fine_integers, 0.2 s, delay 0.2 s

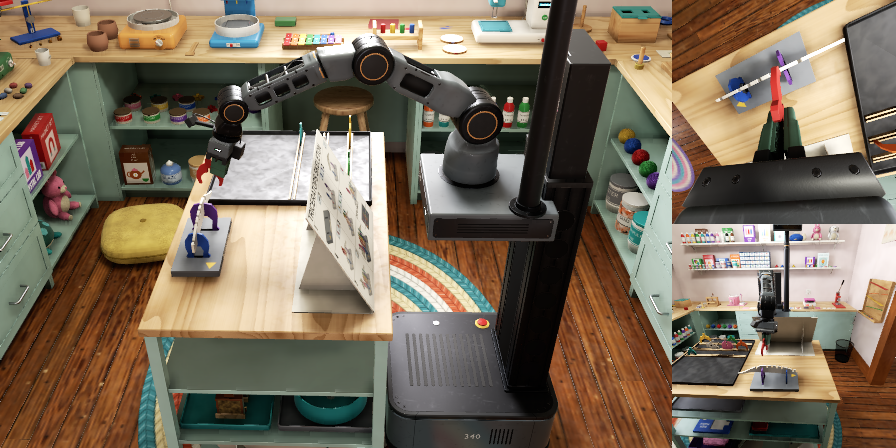R 693 91 996, 28 -6 -96, -23 -97 0, 5. Base. Camera 363 1639 1879, 2 -83 -56, -100 -2 -1
69297,9142,99562,30598,-3495,4460,528,0,0,0

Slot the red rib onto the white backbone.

71633,15478,95255,31127,-614,4630,286,10,0,-2
